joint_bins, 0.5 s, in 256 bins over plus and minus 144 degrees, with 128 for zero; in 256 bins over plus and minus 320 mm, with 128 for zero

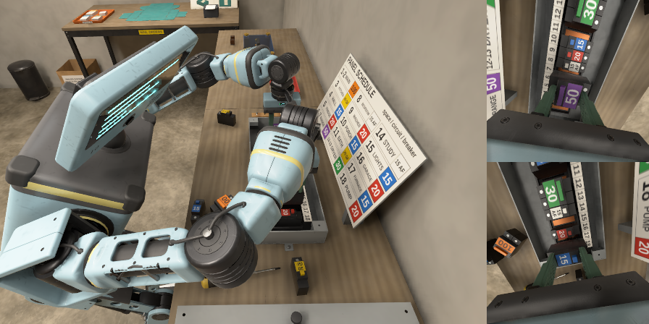R joints 143 20 -91 75 107 -100 -25, 574 -103 1008, 0 1 -100, 99 -14 0, 43. L joints 142 23 -90 68 103 -103 -52, 610 162 1008, 0 1 -100, -99 14 0, 43. Torso joints 310. Base. Camera 393 -580 1565, 9 73 -68, 99 -15 -2

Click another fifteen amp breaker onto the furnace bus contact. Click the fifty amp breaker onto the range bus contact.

124 130 126 133 125 133 130 75 123 130 127 132 125 132 130 74 128 128 128 128
